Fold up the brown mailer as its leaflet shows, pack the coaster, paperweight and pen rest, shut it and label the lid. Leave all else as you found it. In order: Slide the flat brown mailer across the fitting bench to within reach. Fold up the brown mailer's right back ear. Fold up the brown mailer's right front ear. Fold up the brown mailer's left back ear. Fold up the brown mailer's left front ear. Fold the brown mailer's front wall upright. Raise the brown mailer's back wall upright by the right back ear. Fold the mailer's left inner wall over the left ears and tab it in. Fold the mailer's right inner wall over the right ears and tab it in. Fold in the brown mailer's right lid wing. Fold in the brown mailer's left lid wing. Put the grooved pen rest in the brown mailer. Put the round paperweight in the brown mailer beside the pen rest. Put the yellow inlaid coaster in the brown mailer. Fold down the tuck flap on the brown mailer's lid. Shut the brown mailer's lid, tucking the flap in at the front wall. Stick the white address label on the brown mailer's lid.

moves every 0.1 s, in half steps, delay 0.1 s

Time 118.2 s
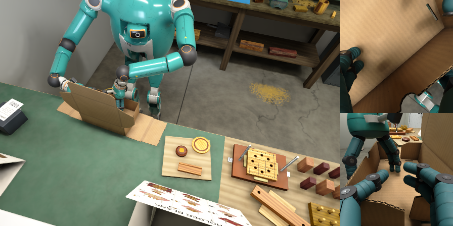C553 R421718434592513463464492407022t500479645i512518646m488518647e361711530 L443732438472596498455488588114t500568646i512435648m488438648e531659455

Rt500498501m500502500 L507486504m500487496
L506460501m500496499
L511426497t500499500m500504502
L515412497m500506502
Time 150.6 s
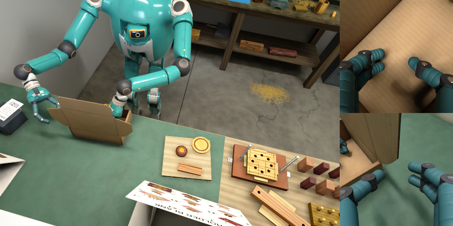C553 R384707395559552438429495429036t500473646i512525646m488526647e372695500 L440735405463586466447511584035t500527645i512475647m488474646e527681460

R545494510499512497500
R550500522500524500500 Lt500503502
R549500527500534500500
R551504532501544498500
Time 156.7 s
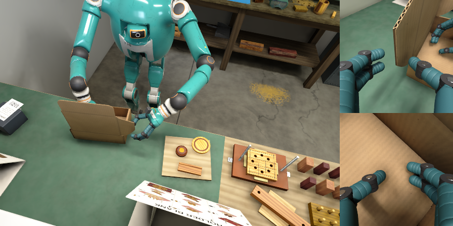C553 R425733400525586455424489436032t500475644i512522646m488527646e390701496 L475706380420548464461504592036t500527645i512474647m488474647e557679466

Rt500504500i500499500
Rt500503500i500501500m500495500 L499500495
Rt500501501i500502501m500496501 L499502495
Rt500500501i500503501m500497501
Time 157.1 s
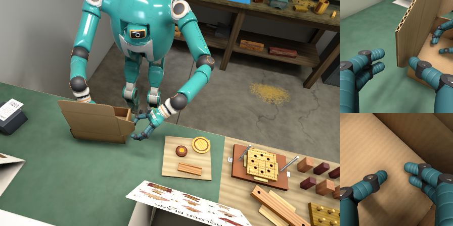C553 R425733400524586455424488436028t500478643i512520645m488527645e390701496 L475705380420548464461504592036t500527645i512474647m488474647e557679466

Rt500499502i500503501 L492502505500494500500
Rt500498502i500503501m500498501 L481500524500484500500
L474500536502476501500
L476502537502472501500
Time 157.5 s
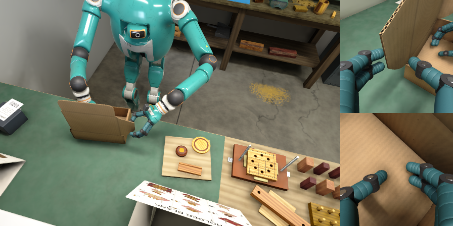C553 R425733400524586455424488436030t500478643i512523646m488527645e390701496 L473705384423548457454504588036t500527645i512474647m488474647e560678467

Rt500497502i500501500m500499501 L477502535502474501500e522494510
Ri500501500 L476502532502474501500e505524512
Rt500496502i500502500 L474504529502470501500e488544512
L464502530502462501500m500504499e465562507
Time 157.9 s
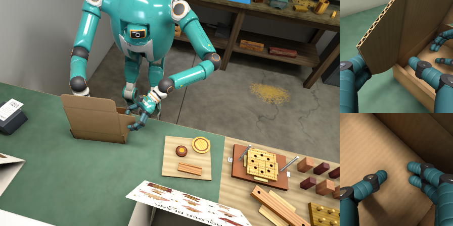C553 R425733400524586455424488436031t500478644i512524646m488527646e390701496 L468705391434549442436504577038t500527645i512474647m488470647e566678470

L454502531502458501500e440570504
Rt500498502i500499500 L443502522500452500500m500508498e410568496
Rt500499501m500498501 L427500506500446500500m500508498e372556485
R496536502i500498500 L421502488501450503500m500508498e360534482
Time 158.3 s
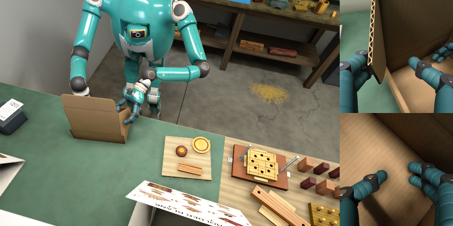C553 R425733400524586455424488436031t500478644i512525646m488527646e390700496 L459705397457548424414505551040t500527645i512470647m488472647e554691471

Rt500498501i500499500 L435502469502464501500i500507499
Rt500497502m500498501 L453504458501478498500i500511498m500500501
Ri500501500 L468506456501488498500i500513498m500498501
Rt500494502 L478506459503492499500i500514497m500497501
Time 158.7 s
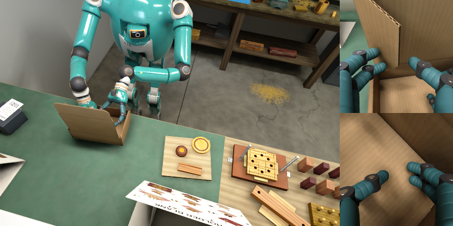C553 R425734399523586454424487437028t500480643i512524646m488527646e390700496 L447705390477547415404505528039t500527645i512467648m488477646e529695467

L483506467i500514497
Ri500501500 L486506476500498500500i500512497
hold
Rm500498501 L502504501501502498500i500505500
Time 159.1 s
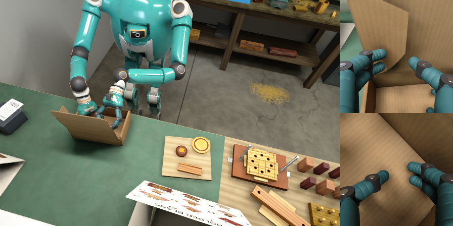C553 R425734399523586454423487437028t500480643i512525646m488527646e390701496 L445705385480547414403504525034t500527645i512478645m488475646e522693466

L512504523501506498500i500502501e530504501
L525504540501512498500i500500501
L541504549503520499500i500498501
L557504545502528501500i500497501
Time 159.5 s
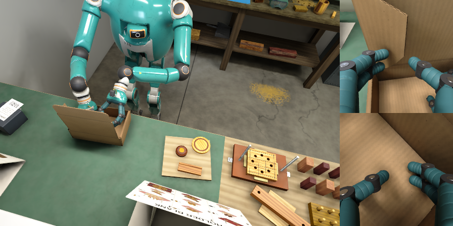C553 R425734399523586454423487437029t500480643i512525646m488527645e390701496 L448705392474548416405505531033t500527645i512480645m488475646e528694467

L572504528500538500500i500496501e629490521
L573504527502538497500i500496501
L557500545510528494500i500496500
L536500556514518492500i500497500
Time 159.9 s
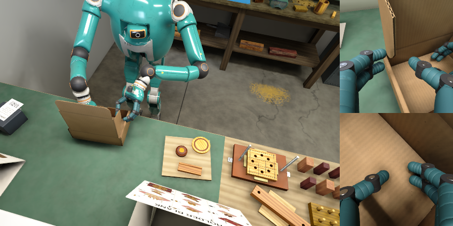C553 R425734399523586454423487437029t500480643i512525646m488527645e390701496 L463705400455549426416504554035t500527645i512476647m488474646e553693472

L523500548511510493500
L514502531509506493500e523484504
L506504513e510488499
Le503496499
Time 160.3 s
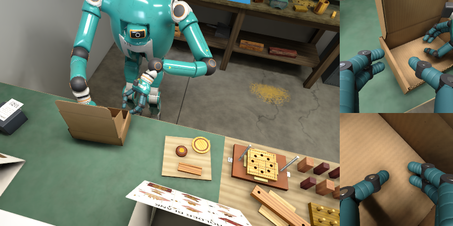C553 R425734399523586454423487437029t500480643i512525646m488527645e390701496 L467704411452557433420504561036t500527645i512474646m488474646e563689474

hold
L498500496
R500530504t500492502i500501500m500499501 L511496502503498499500
R500518504t500490502i500504500m500502501 L536484514510496494500
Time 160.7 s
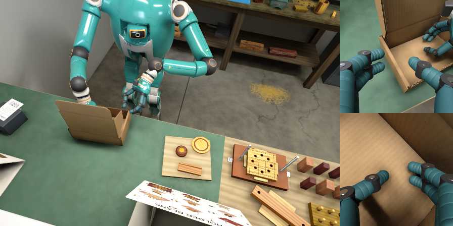C553 R425734399523586454423487437029t500480643i512525646m488527645e390701496 L467704411452557433420504560036t500527645i512474646m488474646e563689474

R502498508505502499500t500486502i500507500m500506501 L562472525517494491500
R507474511506508497500t500486502i500508500m500507501 L582460534520494489500e559436509
R514442515506518494500t500488502 L594456541524494486500e564424517
R525416521506528494500t500495501 L597456543527494486500e560424524
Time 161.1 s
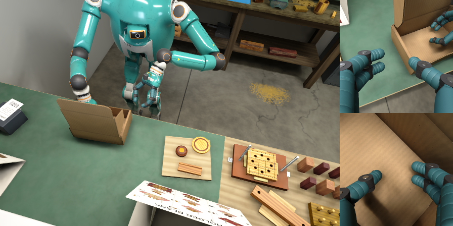C553 R426729401522587456421490440047t500467645i512532646m488532646e390700495 L482697417459568439418502557036t500527645i512474646m488474646e572680475

R534416529511522497500t500499500 L596458542527492486500e557426529
R541434536516500505500 L596460542525492485500
R549450538520470517500 L587462537524494486500
R556470540526442527500 L571472530520494489500
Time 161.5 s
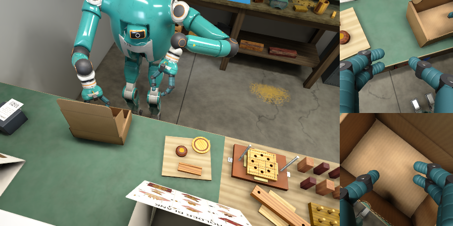C553 R433712408518591462417494445051t500465645i512534646m488534647e394695491 L504687427470582451415500553036t500527645i512474646m488474646e586664482

R558482539528426531500 L547482518514496492500
R563486542530420532500e538420460 L521494508
R560486540528426528500e533412464
R546488532522442522500e530422473
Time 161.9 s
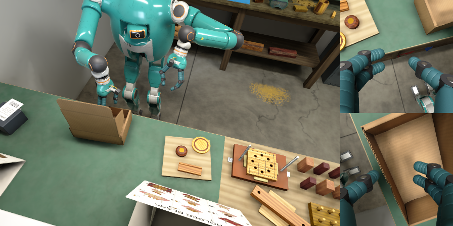C553 R447707418508599490461494408051t500465645i512534646m488534647e401680482 L512683431475587458414500551036t500527645i512474646m488474646e591656487

R531494523515462514500e524448484
R514500511508482507500e511478493
Re503496499
hold
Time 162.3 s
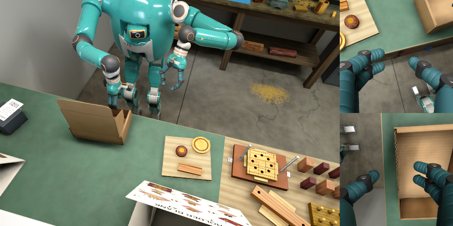C553 R452706422499600500485500401051t500465645i512534646m488534647e406668478 L512684431475587458414500551036t500527645i512474646m488474646e590656487

hold
hold
R500502500
L501504503
L502504504
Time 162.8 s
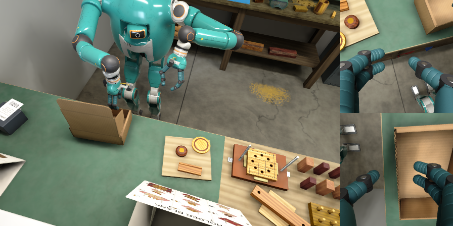C553 R452706422500600500484500401051t500465645i512534646m488534647e406668478 L512683431475587458414500551036t500527645i512474646m488474646e590656487

hold
hold
hold
B500501500
B500504500
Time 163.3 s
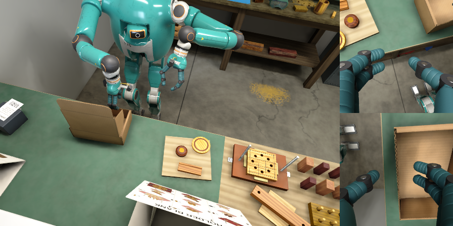C553 R452706422500600500484500401051t500465645i512534646m488534647e406668478 L512684431475587458414500551036t500527645i512474646m488474646e591656488

B500509499
B501515499
L503502499 B501520499
B501524499
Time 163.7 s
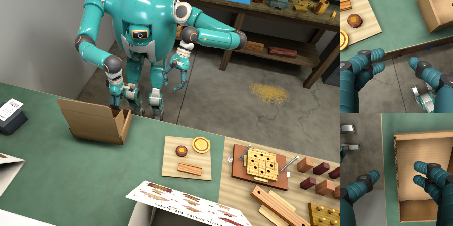C553 R456706421500600500484500401051t500465645i512534646m488534647e410668477 L517684430475587458414500551036t500527645i512474646m488474646e594656486

B501527498
B501530498
B501532498
B502534497
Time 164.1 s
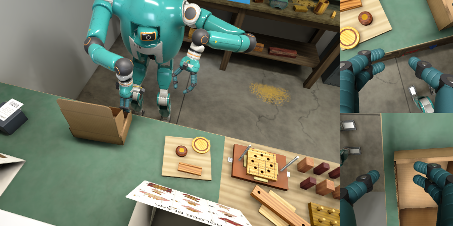C553 R468706419500600500484500401051t500465645i512534646m488534647e421668475 L528684427475587458414500552036t500527645i512474646m488474646e605656483

B502536497
B502536498
B501536498
B501535497
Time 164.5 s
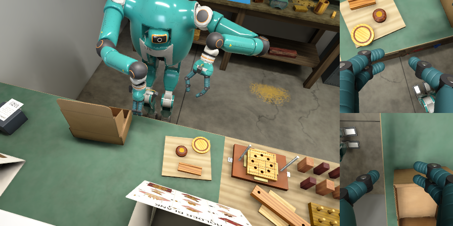C553 R482706415500600500483500401051t500465645i512534646m488534647e435668472 L543684423474587458415500552036t500527645i512474646m488474646e620656479

B501534497
B502532498
B502529498
B501525498
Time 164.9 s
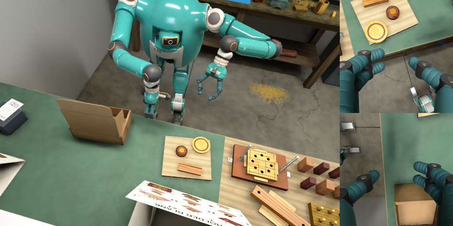C553 R496706412500600500482500402051t500465645i512534646m488534647e450668469 L556684419474587458415500553036t500527645i512474646m488474646e634656474

B500522499
B501518499
L499500502 B501513499
B500508499
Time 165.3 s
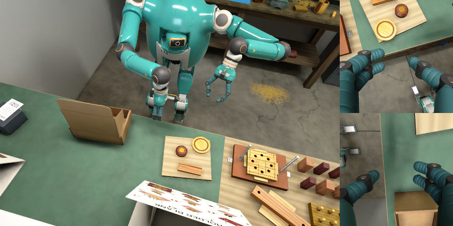C553 R504706410500600500482500402051t500465645i512534646m488534647e459668467 L565684417474587459415500553036t500527645i512474646m488474646e644656471

hold
B502503500
B505506500
B509511500
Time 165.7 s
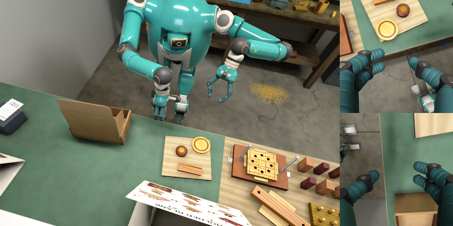C553 R505706409500600500482500402051t500465645i512534646m488534647e461668466 L566684416474587458415500553036t500527645i512474646m488474646e646656470

B513517499
B516522498
B519525498
B521528499
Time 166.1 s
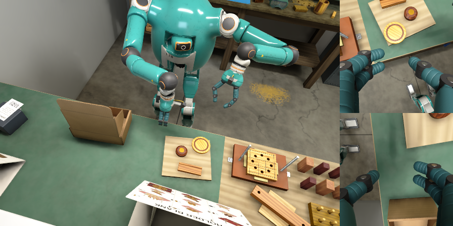C553 R511706401500600500481500402051t500465645i512534646m488534647e466668459 L572684408474587459416500554036t500527645i512474646m488474646e651656463

B523531498
B525533498
B527535498
B528536498
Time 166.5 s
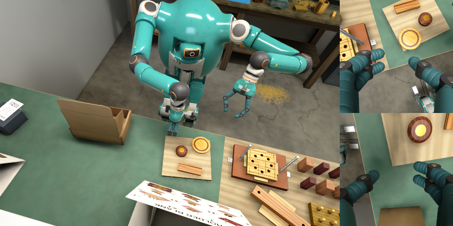C553 R522706388500600500481500402051t500465645i512534646m488534647e477668447 L583684395473587459416500554036t500527645i512474646m488474646e662656450

B527536497
B527536497
B526534498
B525532498
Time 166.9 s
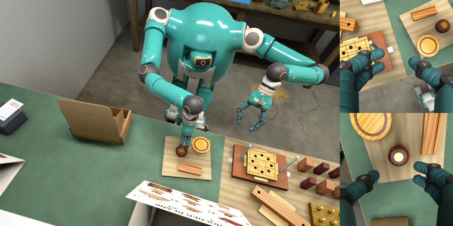C553 R534706373500600500480500402051t500465645i512534646m488534647e489668432 L595684379473587459416500555036t500527645i512474646m488474646e674656433

B523530498
B520527498
B518524499
B515520499
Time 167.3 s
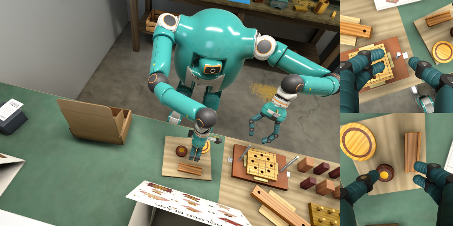C553 R544706360500600500479500402051t500465645i512534646m488534647e500668419 L604684366473587459417500555036t500527645i512474646m488474646e684656419

B511515499
B508510499
B504505500
hold
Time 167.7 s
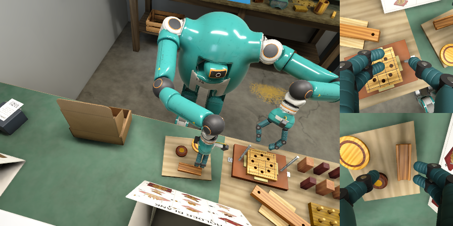C553 R548706354500600500479500402051t500465645i512534646m488534647e505668413 L609684360472587459417500556036t500527645i512474646m488474646e690656412

hold
R489524498t500501500m500499500e487502502
R479552492e478512506
R472572488500498500500e481526509
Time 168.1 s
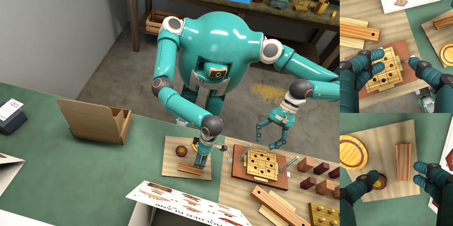C553 R546710354500600500479500402051t500465645i512534646m488534647e504668413 L609684360473587459417500555036t500527645i512474646m488474646e690656412

R470578487
R479570492
R490558497
R498542499
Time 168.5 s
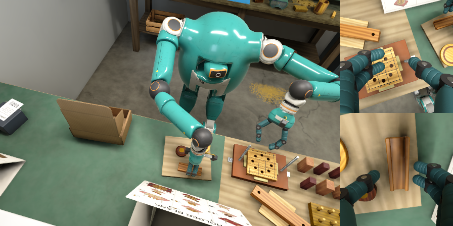C553 R541726352500600500480500402050t500466645i512534646m488533647e502675415 L609684360473587459417500555036t500527645i512474646m488474646e690656412

R500528500
R500520500
R500514500
R500508500
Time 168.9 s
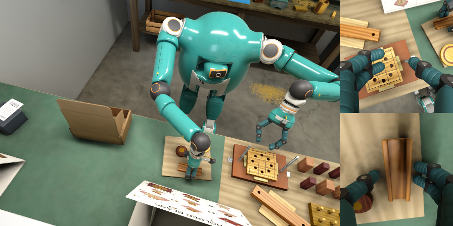C553 R541732352500600500480500402050t500466645i512534646m488533646e502678416 L609684360473587459417500555036t500527645i512474646m488474646e690656412

Rm500501500
Ri500500501
Rt500499501
Rt500503501i500496501m500497501
R500504500t500505500i500495500m500496500
R500502500m500495500
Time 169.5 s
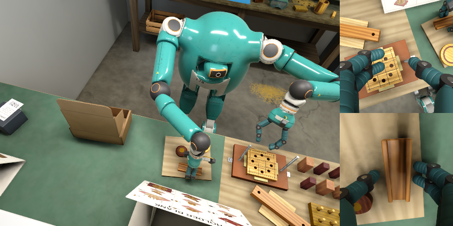C553 R541732352500600499480499402049t500466646i512533647m488532647e502678416 L609684360473587459417500555036t500527645i512474646m488474646e690656412

Rt500506500i500495500m500495500
Rt500505500i500495500m500495500
Rt500505500i500495500m500495500
Rt500505500i500495500m500495500
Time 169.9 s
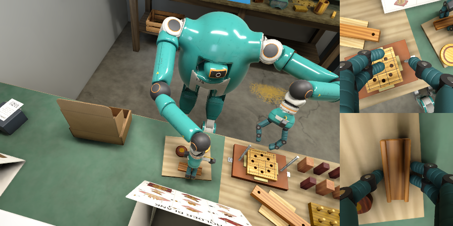C553 R541731352500600500480500402039t500472646i512528647m488527647e502678416 L609684360473587459417500555036t500527645i512474646m488474646e690656412

Rt500501500i500495500m500499500
Rt500503499i500499499m500498499
Rt500509497i500495498m500494498
Rt500515495i500491497m500490497
Rt500517495i500489497m500488497
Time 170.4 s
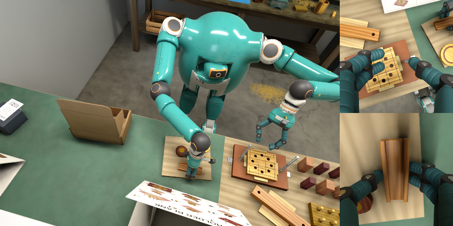C553 R541732352500600500480500402036t500473645i512526646m488525646e502678416 L609684360473587459417500555036t500527645i512474646m488474646e690656412

Rt500515495
hold
R500502500
R500504500
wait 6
R500496500
R500490500
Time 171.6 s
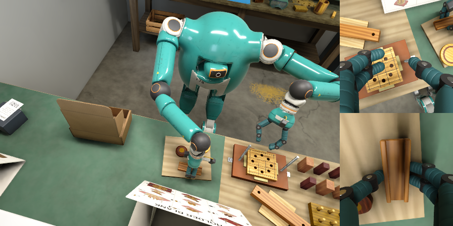C553 R541732352500600500480500402034t500475645i512526646m488525646e502678416 L609684360473587459417500555036t500527645i512474646m488474646e690656412

R501482498
R500472500
R500438500
R498406503
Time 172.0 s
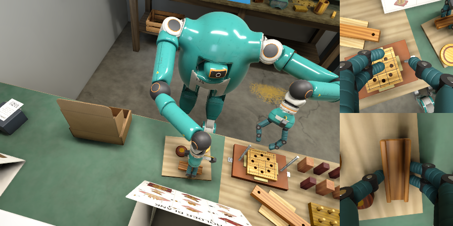C553 R541728352500600500480500402034t500475645i512526646m488525646e502677415 L609684360473587459417500555036t500527645i512474646m488474646e690656412

R484398519e465454493
R470412536500494500500e434450501
R455442548501468498500e414448512
R448472557503442499500e401448525
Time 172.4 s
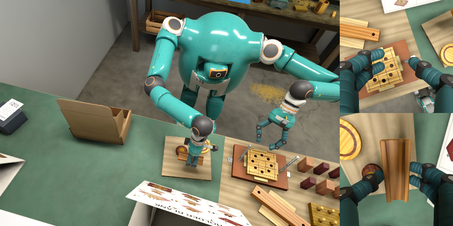C553 R538708355500600499482499402034t500475645i512526646m488525646e494667414 L609684360473587459417500555036t500527645i512474646m488474646e690656412

R440494571503434499500e394456538
R431502582503436499500e393478551
R426504586503436499500e402494560
R426504586503436499500
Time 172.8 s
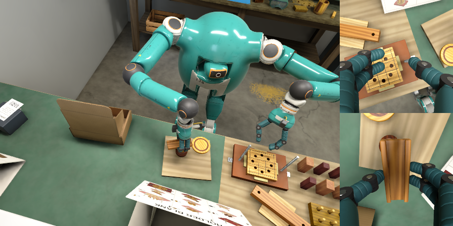C553 R525704370500600499527499404034t500475645i512526646m488525646e471658422 L609684360472587459417500555036t500527645i512474646m488474646e690656412

R426502586503438499500
R426504586503438499500
R427504585502438501500
R427502585502436501500
